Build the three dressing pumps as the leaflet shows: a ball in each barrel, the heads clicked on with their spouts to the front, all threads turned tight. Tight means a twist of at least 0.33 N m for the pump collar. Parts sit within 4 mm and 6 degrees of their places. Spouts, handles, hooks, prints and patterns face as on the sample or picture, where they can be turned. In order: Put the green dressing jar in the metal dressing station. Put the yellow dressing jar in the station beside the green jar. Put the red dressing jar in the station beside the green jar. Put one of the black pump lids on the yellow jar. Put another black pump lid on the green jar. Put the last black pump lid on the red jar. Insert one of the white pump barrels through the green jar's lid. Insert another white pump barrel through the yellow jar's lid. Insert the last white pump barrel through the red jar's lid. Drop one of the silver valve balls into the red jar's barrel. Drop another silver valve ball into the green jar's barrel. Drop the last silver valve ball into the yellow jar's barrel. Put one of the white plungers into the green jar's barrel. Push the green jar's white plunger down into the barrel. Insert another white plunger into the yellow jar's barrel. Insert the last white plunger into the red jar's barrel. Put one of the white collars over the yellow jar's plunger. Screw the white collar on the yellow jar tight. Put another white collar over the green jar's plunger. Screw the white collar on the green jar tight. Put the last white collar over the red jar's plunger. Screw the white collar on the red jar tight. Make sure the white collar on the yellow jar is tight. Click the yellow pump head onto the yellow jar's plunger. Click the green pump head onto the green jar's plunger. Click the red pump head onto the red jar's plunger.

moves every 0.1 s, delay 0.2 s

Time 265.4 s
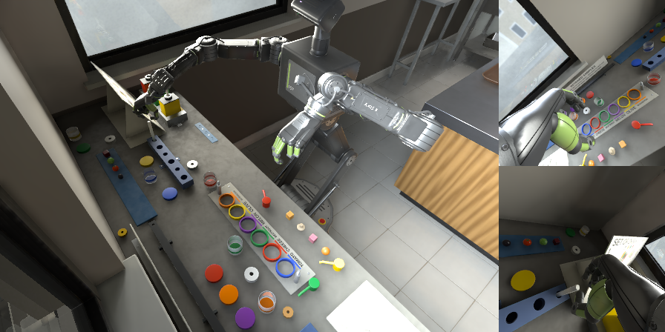C547 R391702506501600500402501522013t518527606i517567608m506543574r490540566l478539560e454653569 L529653407501600500584500555058t515489624i524417625m507417625r490460566l478461560e619636410

hold
hold
R502505501
R502511501499500500500
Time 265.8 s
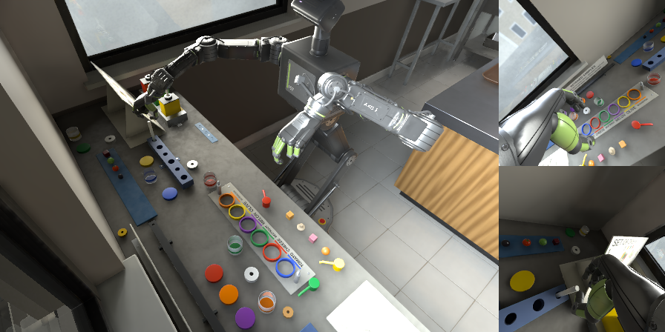C547 R391702506501600500402501522013t518527606i517567608m506543574r490540566l478539560e454653569 L529653407501600500584500555058t515489624i524417625m507417625r490460566l478461560e619636410

R501514502
R500513502t500505500i501495500
R501509501
R501504501i501495500
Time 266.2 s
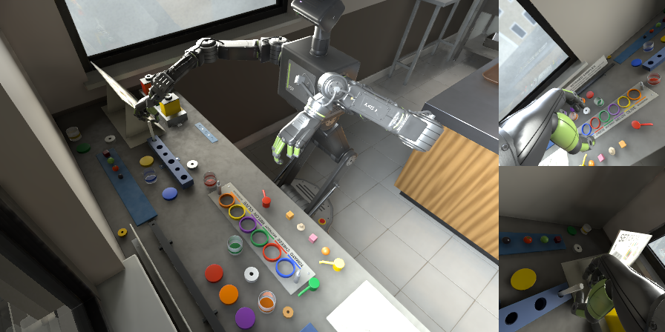C547 R391707507501600499402501521013t518527606i517567608m506543574r490540566l478539560e454656569 L529653407501600500584500555058t515489624i524417625m507417625r490460566l478461560e619636410

R501501501i500495500
Rt500501500i500495500
Rt500502500i500495500
Rt500503500i501495500
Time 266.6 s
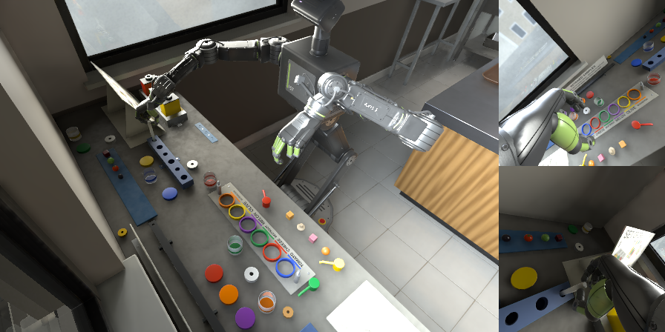C547 R391709506501600499402501522005t518532606i518560608m506543574r490540566l478539560e454657569 L529653407501600500584500555058t515489624i524417625m507417625r490460566l478461560e619636410

Rt500504500i501497500
Rt501507497i502493496m500500499r500500499l501501499
Rt502515491i503486490m500500497r500500497l501500497
Rt503521486i504480484l501500497
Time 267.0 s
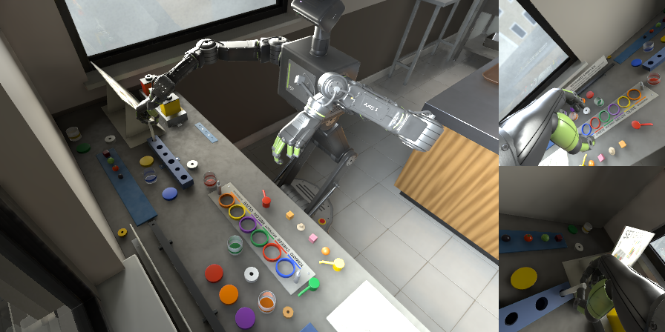C547 R391709507501600499402501522001t518534607i519557609m506543574r490540566l478539560e454657569 L529653407501600500584500555058t515489624i524417625m507417625r490460566l478461560e619636410

Rt502518488i504481486m500500497r500500497l501500497
Rt502516491i504483489m500500497r500500497l501501497
R501498501t501512494i503487492m500500497r500500497
R501490501t501510495i503488493m500500497r500500497l500500498e501492499
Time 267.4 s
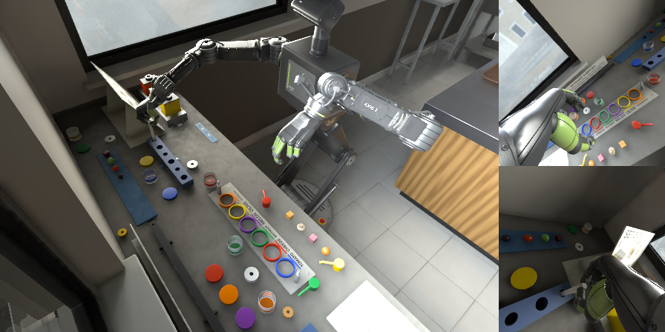C547 R391709506501600499402501522000t518535606i518557608m507543570r490540562l479539556e454657569 L529653407501600500584500555058t515489624i524417625m507417625r490460566l478461560e619636410

R501478501m500500497r500500497l500500498
R501464501m500500497l500500498
R501454501
R500449501m500500497r499501499l500501499
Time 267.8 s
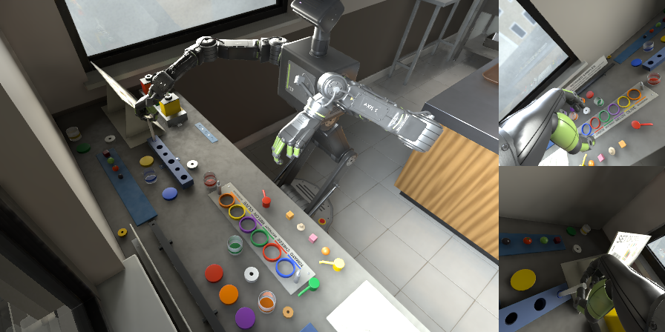C547 R391703506501600499402501521001t518535606i518557609m507543567r491540559l479540553e454654570 L529654407501600500584500555058t515489624i524417625m507417625r490460566l478461560e619636410

R500448501
R501448501e505475491
R501448502m500502499r500501499l500501499e506473490
R500447502500501501500
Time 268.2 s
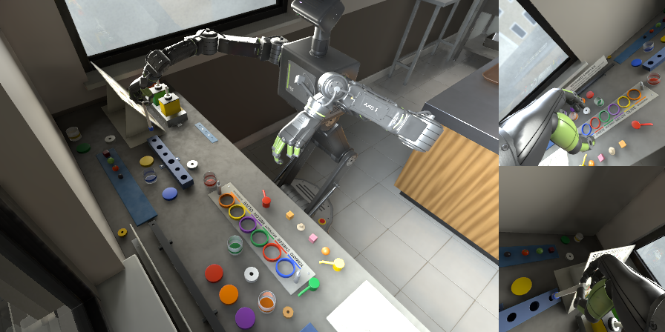C547 R391681506501600499402501521000t518535606i518557609m507543563r490541557l479541552e455646568 L529653407501600500584500555058t515489624i524417625m507417625r490460566l478461560e619636410

R499449505
R497461518r500502499
R493475534501500500500
R489489546
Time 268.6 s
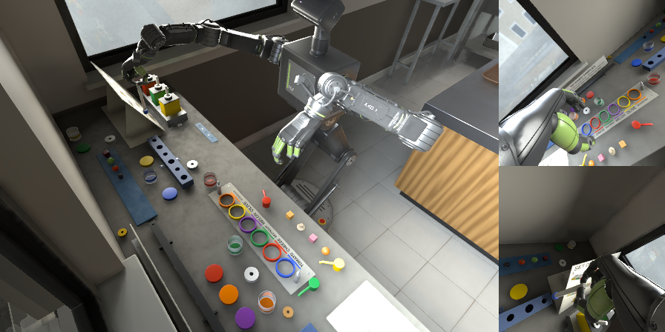C547 R391659508500600499402500522001t518535606i518557609m507545563r490541556l478542551e457634564 L529654407501600500584500555058t515489624i524417625m507417625r490460566l478461560e619636410

R488498551500500501500
R488502552e500504539
R489502551
R489502550501500500500
